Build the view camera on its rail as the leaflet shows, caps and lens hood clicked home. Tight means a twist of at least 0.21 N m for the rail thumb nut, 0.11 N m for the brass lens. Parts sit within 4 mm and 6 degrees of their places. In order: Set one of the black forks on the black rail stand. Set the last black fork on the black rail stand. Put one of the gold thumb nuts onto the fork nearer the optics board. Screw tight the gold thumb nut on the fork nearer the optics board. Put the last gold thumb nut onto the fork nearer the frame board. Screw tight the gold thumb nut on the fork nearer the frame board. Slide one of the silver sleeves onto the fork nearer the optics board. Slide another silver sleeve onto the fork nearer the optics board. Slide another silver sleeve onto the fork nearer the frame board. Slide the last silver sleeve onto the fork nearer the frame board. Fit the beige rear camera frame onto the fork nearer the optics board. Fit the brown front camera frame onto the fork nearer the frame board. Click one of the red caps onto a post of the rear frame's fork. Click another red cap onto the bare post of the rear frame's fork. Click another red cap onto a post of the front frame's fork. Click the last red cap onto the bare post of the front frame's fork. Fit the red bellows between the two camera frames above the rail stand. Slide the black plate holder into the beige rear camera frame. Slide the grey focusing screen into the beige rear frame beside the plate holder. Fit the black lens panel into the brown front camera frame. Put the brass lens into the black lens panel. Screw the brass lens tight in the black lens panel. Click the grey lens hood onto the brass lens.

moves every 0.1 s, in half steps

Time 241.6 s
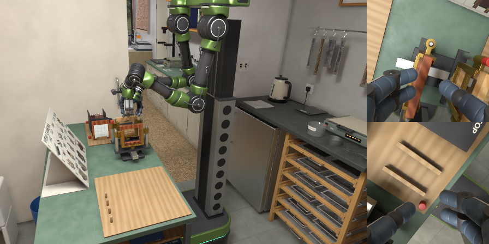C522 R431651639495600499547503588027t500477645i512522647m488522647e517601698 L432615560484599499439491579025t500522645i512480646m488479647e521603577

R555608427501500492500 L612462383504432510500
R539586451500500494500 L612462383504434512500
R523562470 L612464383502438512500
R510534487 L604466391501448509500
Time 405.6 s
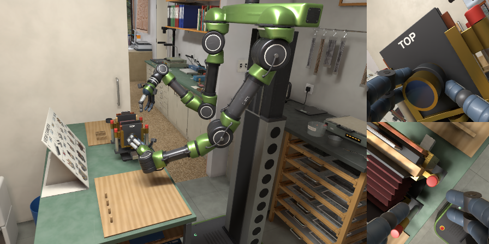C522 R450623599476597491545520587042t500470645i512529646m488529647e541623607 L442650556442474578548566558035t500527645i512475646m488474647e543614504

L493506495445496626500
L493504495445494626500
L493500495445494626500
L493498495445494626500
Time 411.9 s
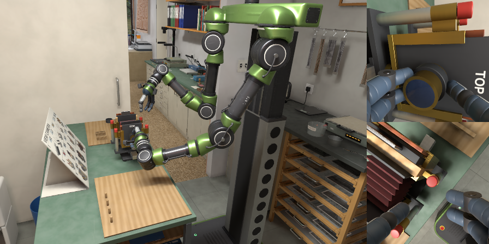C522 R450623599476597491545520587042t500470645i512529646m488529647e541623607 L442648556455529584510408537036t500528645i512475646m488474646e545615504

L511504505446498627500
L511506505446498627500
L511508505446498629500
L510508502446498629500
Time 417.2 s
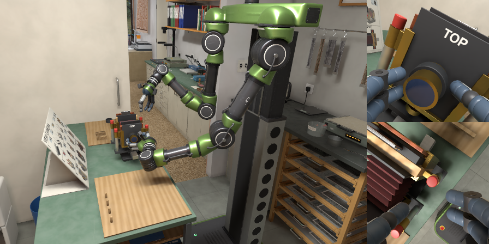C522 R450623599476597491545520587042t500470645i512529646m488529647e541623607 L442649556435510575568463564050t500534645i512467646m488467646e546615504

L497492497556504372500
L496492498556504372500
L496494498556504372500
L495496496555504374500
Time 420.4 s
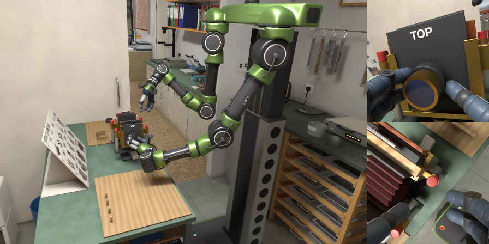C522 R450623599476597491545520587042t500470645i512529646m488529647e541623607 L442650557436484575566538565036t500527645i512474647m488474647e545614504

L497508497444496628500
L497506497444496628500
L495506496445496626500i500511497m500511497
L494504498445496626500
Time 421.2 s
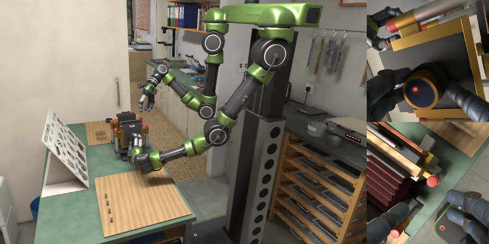C522 R450623599476597491545520587042t500470645i512529646m488529647e541623607 L441650556474468591453587518036t500527645i512474647m488474647e540612504

L497496497457496601500
L497496497467496575500
L499498497480498544500
L501500498491498522500
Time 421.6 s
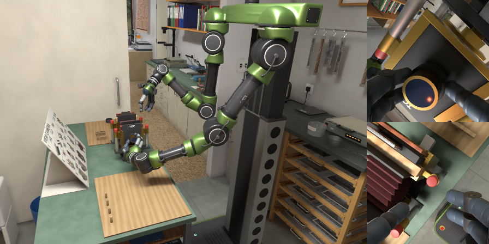C522 R450623599476597491545520587042t500470645i512529646m488529647e541623607 L440650556487479597416555500035t500527645i512474647m488474647e539612504

L503500499
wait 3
Lt500495499i500505499m500506499
Lt500501500i500501500m500501500
Lt500502500i500499500m500499500
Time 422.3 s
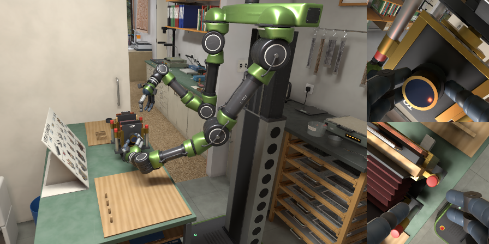C522 R450623599476597491545520587042t500470645i512529646m488529647e541623607 L440650556487479597415553500037t500527645i512473647m488473647e539612504

Lt500503500i500498500m500498500
Lt500504500i500497500m500497500
Lt500505500i500494499m500495499
Lm500495499
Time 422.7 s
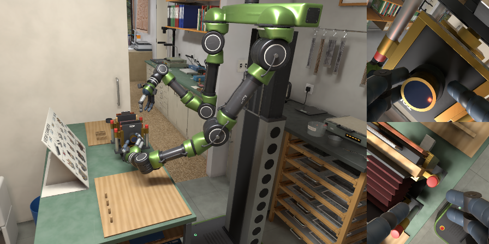C522 R450623599476597491545520587042t500470645i512529646m488529647e541623607 L440651556487479597415553500046t500532645i512469647m488469647e539612504

hold
Lt500502501i500499500m500499500
hold
L503498499504500491500
L504498500510502476500
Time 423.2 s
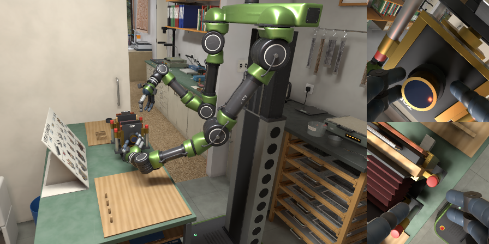C522 R450623599476597491545520587042t500470645i512529646m488529647e541623607 L440650556486479597416554500051t500535646i512467646m488466646e539612504

L506500502521502448500
L507502503536502417500
L509504504545502393500
L512502503551504380500
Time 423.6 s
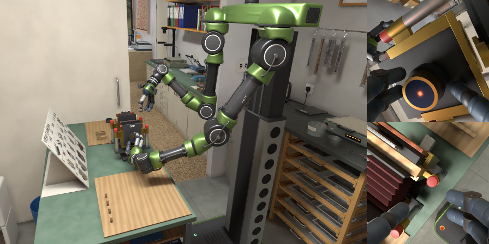C522 R450623599476597491545520587042t500470645i512529646m488529647e541623607 L441650556477469592444582513051t500534646i512467646m488467646e540612504

L512502503553504375500
L510500502554504371500
L509498504554504371500
L509496504554506371500
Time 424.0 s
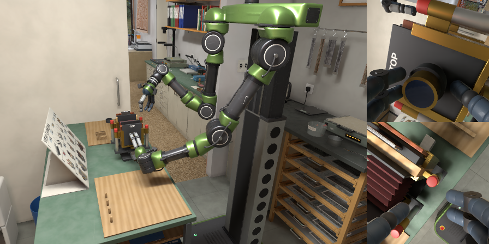C522 R450623599476597491545520587042t500470645i512529646m488529647e541623607 L442650556454467582513589543051t500535646i512467646m488467646e542613504

L510494502554506371500
L508492501554506371500
L508492501554506371500
L506490500554504371500
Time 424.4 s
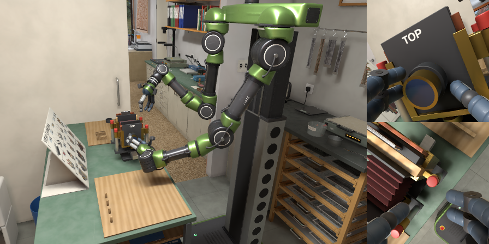C522 R450623599476597491545520587042t500470645i512529646m488529647e541623607 L442650557436484575566539564051t500534646i512467646m488467646e545615504

L504490500554504371500
L503488499555504374500
L503490499555504374500
L500490500555504374500
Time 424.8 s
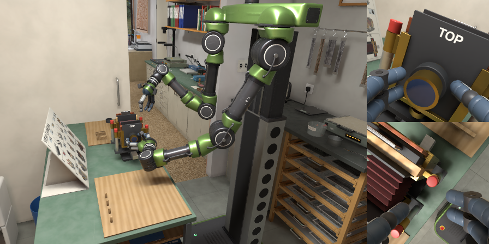C522 R450623599476597491545520587042t500470645i512529646m488529647e541623607 L442649557434507575571473565051t500534646i512467646m488467646e546615504

L498492499556504372500
L496492498556504372500t500500499
L495494496556504372500
L495494496556504372500
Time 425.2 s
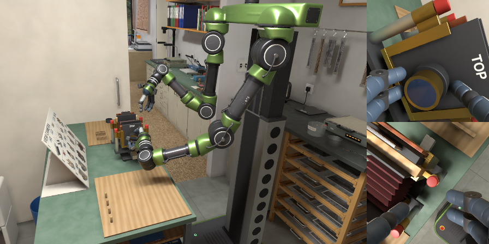C522 R450623599476597491545520587042t500470645i512529646m488529647e541623607 L442648556452528583519411541050t500534645i512467646m488467646e545614504

L495496496555504374500
L495498496553504375500
L495500496548502388500t500500501
L497500497538502412500
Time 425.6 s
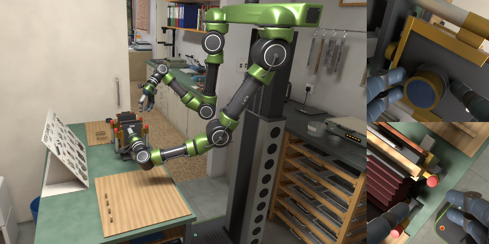C522 R450623599476597491545520587042t500470645i512529646m488529647e541623607 L441648556475526593451413512050t500534645i512467646m488467646e542613504

L499500497525500443500t500492500i500508500m500508500
L501498498512500470500t500498500i500502500m500502500
Lt500492498i500506499m500506499
Lt500486497i500511498m500511498
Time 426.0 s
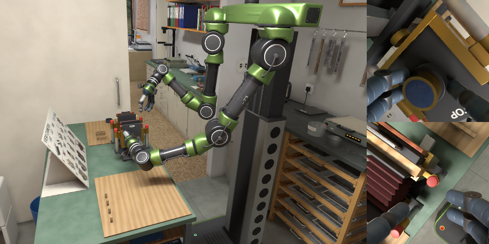C522 R450623599476597491545520587042t500470645i512529646m488529647e541623607 L440648556482521596431428503042t500530645i512471646m488471646e541613504

Lt500497500i500503500m500503500
Lt500500501i500500501m500500501
Lt500494498i500504499m500505499
Lt500486495i500510497m500510497
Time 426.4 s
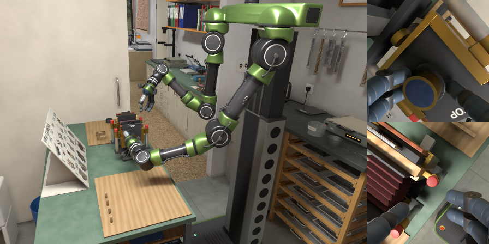C522 R450623599476597491545520587042t500470645i512529646m488529647e541623607 L440648556482521596431428503039t500529645i512473647m488472647e542613504

Lt500483494i500512496m500513496
Lt500484495m500512497
L504498500496500509500t500484496i500512497m500513497
L506498500489500526500
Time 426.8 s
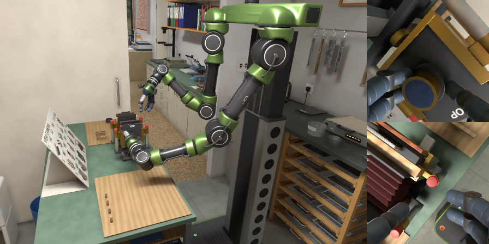C522 R450623599476597491545520587042t500470645i512529646m488529647e541623607 L440648556481522596433426504036t500527644i512474646m488474646e542613504

L508498501478498554500
L509496504464498585500
L511498505454496609500
L511498505449496622500
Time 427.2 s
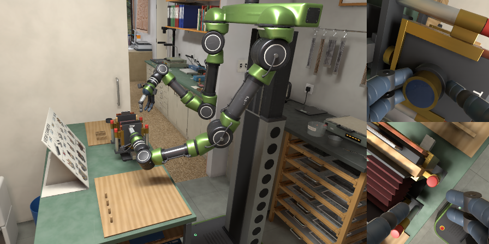C522 R450623599476597491545520587042t500470645i512529646m488529647e541623607 L441648556466529590475406521036t500527645i512475646m488474646e543614504

L514500503446498627500
L513502505446498629500
L511506505446498629500
L511508505446498629500
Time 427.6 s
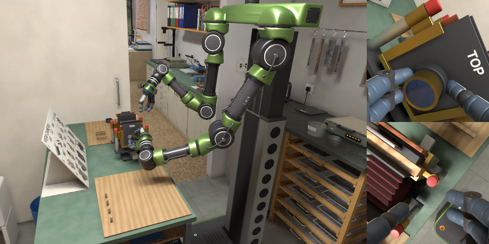C522 R450623599476597491545520587042t500470645i512529646m488529647e541623607 L442648557444522580542424550036t500527645i512475646m488474646e545615504

L510508502445498626500
L507510503445498626500
L506510502444496628500
L504512502444496628500
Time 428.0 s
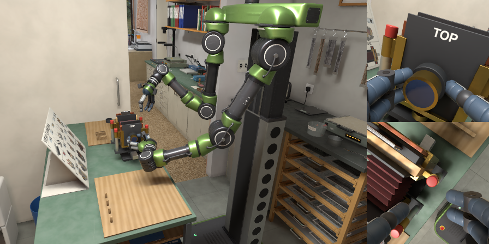C522 R450623599476597491545520587042t500470645i512529646m488529647e541623607 L442649557433499574574490567036t500527645i512475646m488474646e545615504

L503512499444496628500
L501510498445496626500
L499510497445496626500
L497508497445496626500
